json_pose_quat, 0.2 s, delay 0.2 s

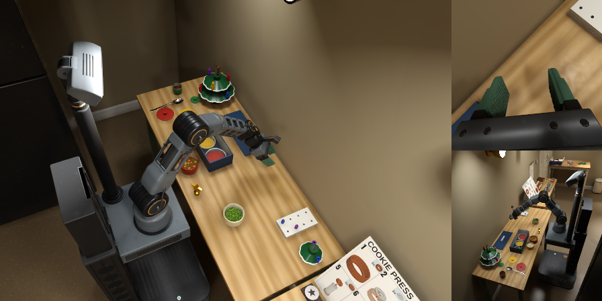R 618 30 138, 52 -45 -72, -61 -79 6, 60. Base. Camera -37 -701 1397, 31 53 -79, 90 -43 6
{"arm": {"position": [0.618, 0.030, 0.138], "rotation": [0.146, 0.882, -0.286, 0.345], "gripper": 0.060}, "base": [0.000, 0.000, 0.000]}

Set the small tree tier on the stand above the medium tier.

{"arm": {"position": [0.626, -0.073, 0.128], "rotation": [0.199, 0.839, -0.395, 0.318]}}
